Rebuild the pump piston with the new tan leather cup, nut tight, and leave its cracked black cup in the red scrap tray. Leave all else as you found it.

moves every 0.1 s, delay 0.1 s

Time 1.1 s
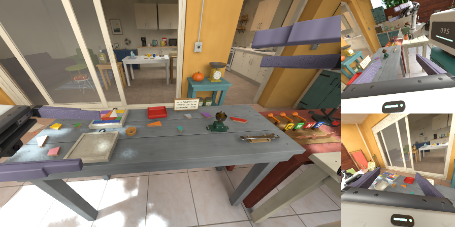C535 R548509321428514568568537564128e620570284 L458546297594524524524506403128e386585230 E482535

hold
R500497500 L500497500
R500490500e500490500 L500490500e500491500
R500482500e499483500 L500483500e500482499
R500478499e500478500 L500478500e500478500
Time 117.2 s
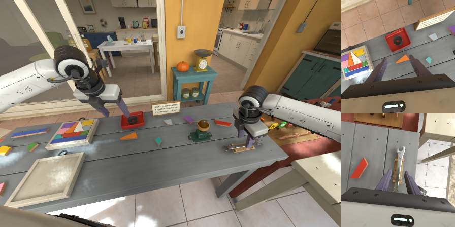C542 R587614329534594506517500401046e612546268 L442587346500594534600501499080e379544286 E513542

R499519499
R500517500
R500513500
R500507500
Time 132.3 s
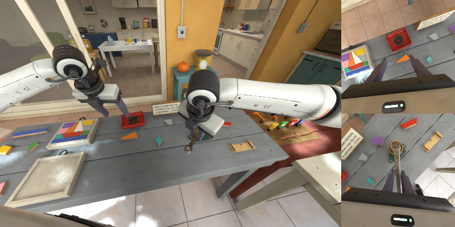C542 R527595324515595527571509430022e589532284 L441587346499594534600501499080e379544286 E513542

R487507506500504498500
R487507506500504498500 L501501501
R487507506500503498500
R488506505500503499500
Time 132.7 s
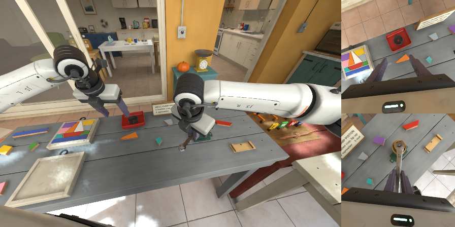C542 R524597325521594528573504431018e583532286 L441587346499594534600501499080e379544287 E513542

R490505505
R490504504500504502500
hold
hold
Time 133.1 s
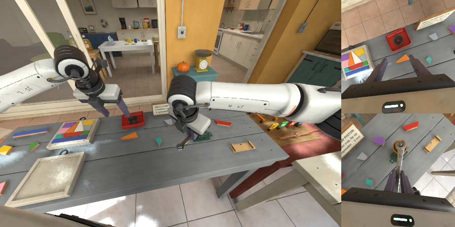C542 R523597326524593528572502431017e579532288 L441587346499594534600501499080e379544287 E513542

R492503503
R491503504500503503500
R490503505500505503500
R488503506500507503500
R488503507500508503500
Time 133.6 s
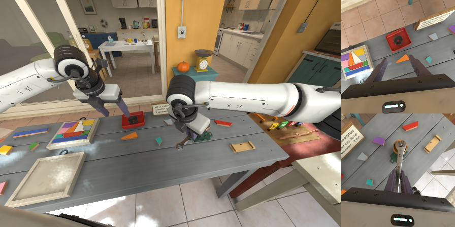C542 R523597326524593527571502430017e578532288 L441587346499594534600501499080e379544287 E513542

R488503507500508503500
R488503507500508502500
R488503507500508502500
R488503508500508503500
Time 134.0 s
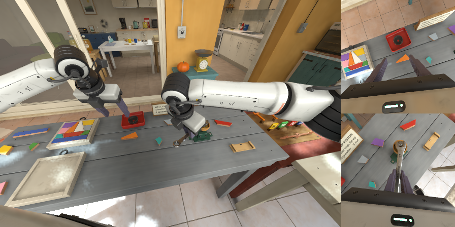C542 R521597328526593525566502425017e575532289 L441587346499594534600501499080e379544287 E513542

R488503508501508503500
R488503508501509503500
R488503509501509503500
R488503509501509503500
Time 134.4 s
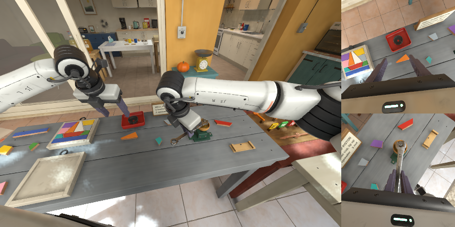C542 R520597329528593523560501420017e571533289 L441587346499594534600501499080e379544287 E513542

R488503509501509503500
R488503509501509503500
R488503510501509503500
R488503510501509503500
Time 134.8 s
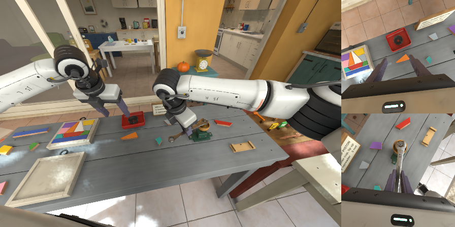C542 R519597331530593520553501415017e567533290 L441587346499594534600501499080e379544287 E513542

R488503510501509503500 L498501502
R489503510502508502500
R489503510502508502500
R489503511502509503500
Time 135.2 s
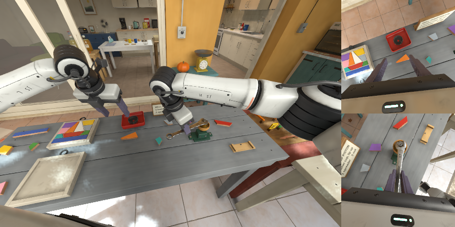C542 R518597333532593518546501411017e564533290 L441587346499594534600501499080e379544287 E513542

R489503512502509503500
R489503510502508503500
R499501502500499500500
R499501501500499500500
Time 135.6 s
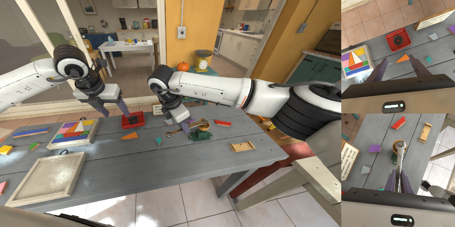C541 R517597334533593515541500409017e561534291 L441586346499594534600501499080e379544287 E513542

hold
hold
hold
R498501502
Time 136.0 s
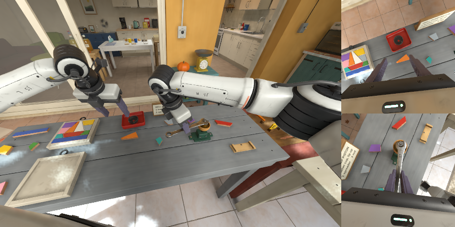C542 R517597333533593515543500410017e563533290 L441587346500594534600501499080e379544286 E513542

hold
R497502504501502502500
R495502507502502504500
R494503509503502505500
R494504510503502504500
R494504511
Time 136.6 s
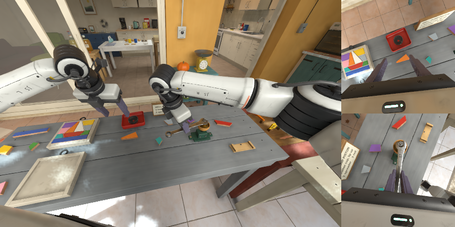C542 R517597334532594516542501409017e563533291 L441586346499594534600501499080e379544287 E513542

R493504512
R493504513502503503500
R492503514502504503500
R492503515503505503500
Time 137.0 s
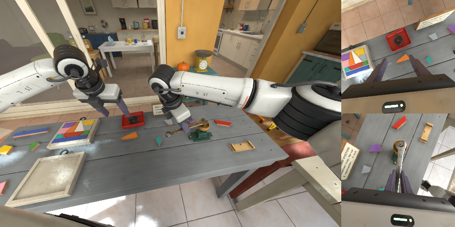C541 R517597335532593516542501409017e562534291 L441586346499594534600501499080e379544287 E513542

R499502503499500500500
hold
hold
hold
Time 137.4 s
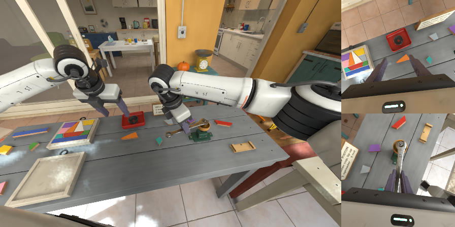C542 R518597333533593514542499409017e562533290 L441587346500594534600501499080e379544286 E513542

hold
L500501501
R498501504501500502500 L500501501
R498501503503498503500
R498501501504496505500 L499501501
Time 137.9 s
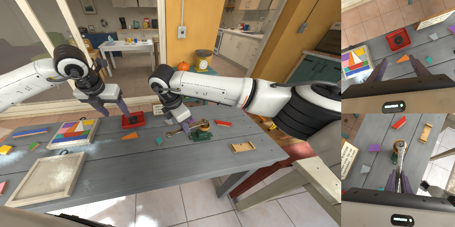C542 R517597334533593514542499409017e562533290 L442587346500594534600501499080e379544287 E513542

R495500497504496505500
R490499493
R483499489
R479497484e489494501
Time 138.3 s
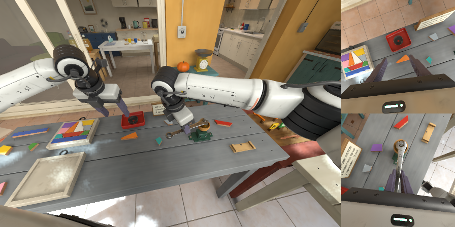C542 R517597333529594520545505411017e566533290 L441587346499594534600501499080e379544286 E513542

R485490483500500502500e495483499
R503485488500502500500e504476497
R523484492499504500500e519476494
R538485495499505500500
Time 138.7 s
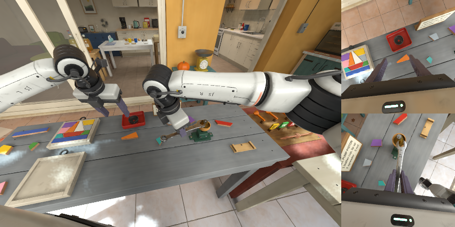C542 R513594326528594519545505411017e566527289 L441587346500594534600501499080e380544286 E513542

R545490497499505500500
R547494500499505500500
R548499502499505499500
R547502502499505499500
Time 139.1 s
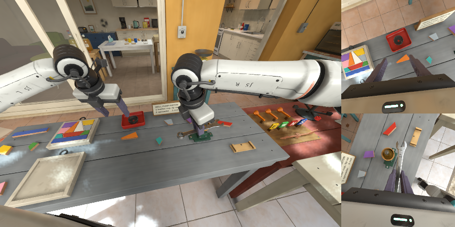C542 R532589325528594516538505408017e582522285 L441587346500594534600501499080e379544286 E513542

R547505503499504499500
R547507503499504499500
R546510503499504499500
R545512504500505499500
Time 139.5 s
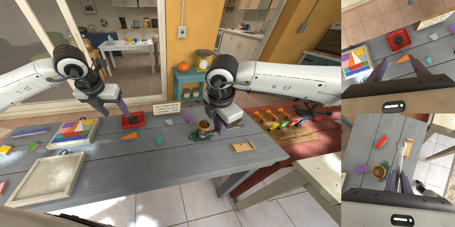C542 R553591326530594513531503405017e597524279 L441587346500594534600501499080e379544286 E513542

R543516504500505500500
R542521504500504500500
R539525504500504499500
R535530504500505499500
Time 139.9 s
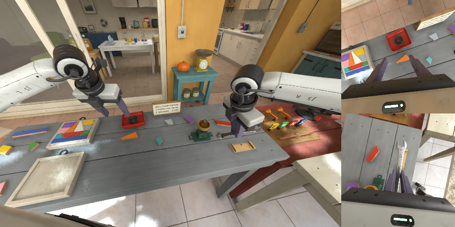C542 R573598328531595510525502403017e608529272 L441587346500594534600501499080e379544286 E513542

R528535503500505499500e507512495
R520538502500504499500e503519499
R511533501500503499500
R504526500500502500500
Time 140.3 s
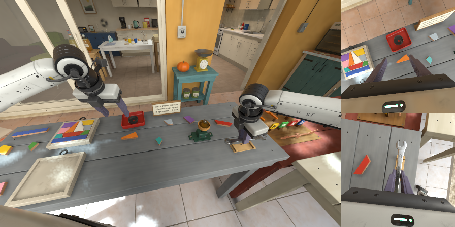C542 R585614330533594507518502402017e612536269 L441587346500594534600501499080e379544286 E513542

R500518500
R500513500
R500507500
R499502500500500500500
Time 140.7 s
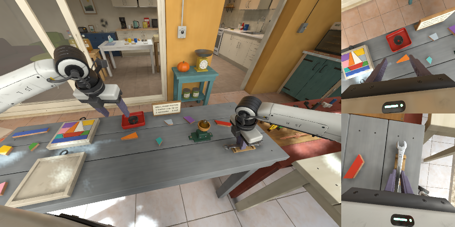C542 R587623330533594507516501401017e611541269 L441587346500594534600501499080e379544286 E513542

hold
hold
R500500500500500501500
hold
hold
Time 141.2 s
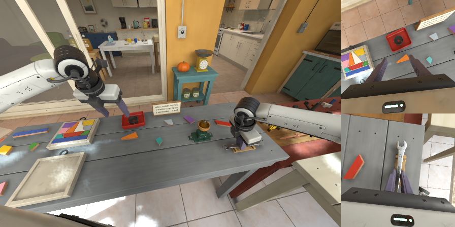C542 R587624330534594507516502401017e611541270 L441587346500594534600501499080e379544286 E513542

hold
R500500500
hold
hold
hold
R500500500500500500523
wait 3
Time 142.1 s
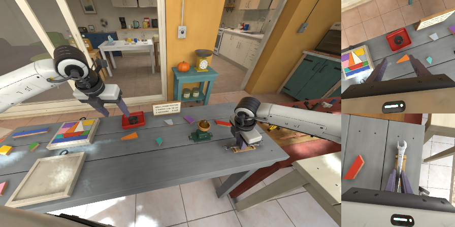C542 R587624330534594507516502401017e611541270 L441587346500594534600501499080e379544286 E513542

hold
hold
R500499500
R500494499
R499486499500499500540
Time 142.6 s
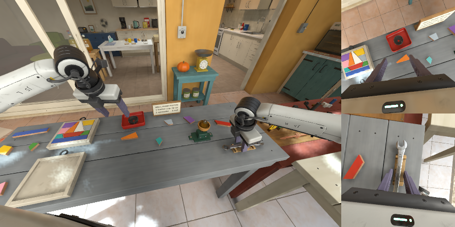C542 R587624330534594507516502401040e611541270 L441587346500594534600501499080e379544286 E513542

R499476500500496500500
R500468500500493501500
R499464499499489501500
R498463497499485501500
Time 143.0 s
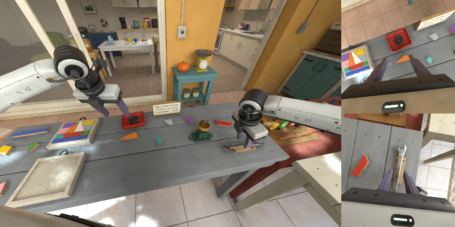C542 R587613330532594509522502402040e613537268 L441587346500594534600501499080e379544286 E513542

R498464494500483501500
R497467491500483500500
R496471487500483500500
R495477484500483500500
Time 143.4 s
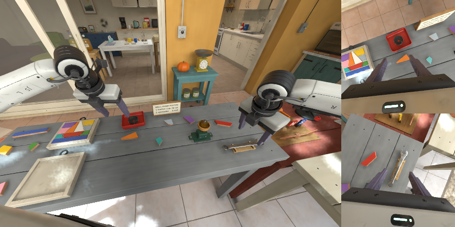C542 R586599328529594516542502409080e618530261 L441587346500594534600501499080e379544286 E513542

R496487483500484499500
R496495485500487499500
R497501491500491499500e505496491
R498503496500494500500e503499495
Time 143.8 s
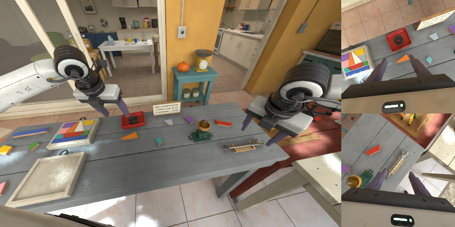C542 R583591320524594524565502424080e623528254 L441587346500594534600501499080e379544286 E513542

Re501500498
R500502500
R500501500
hold
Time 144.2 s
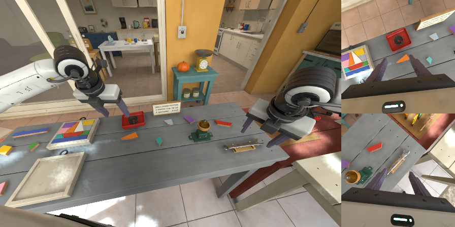C542 R583591319523594525569502428080e624527253 L441587346500594534600501499080e379544286 E513542

hold
hold
hold
hold
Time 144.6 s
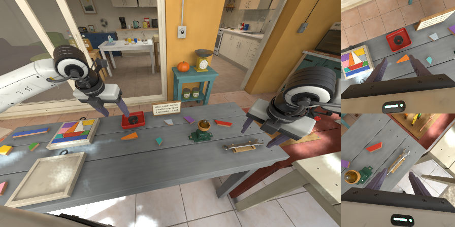C542 R583592319523594525569502428080e624527253 L441587346500594534600501499080e379544286 E513542

hold
hold
hold
hold
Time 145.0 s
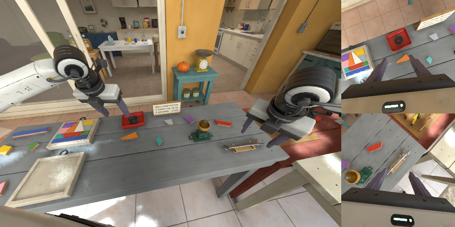C542 R583592319523594525569502428080e624527253 L441587346500594534600501499080e379544286 E513542

done
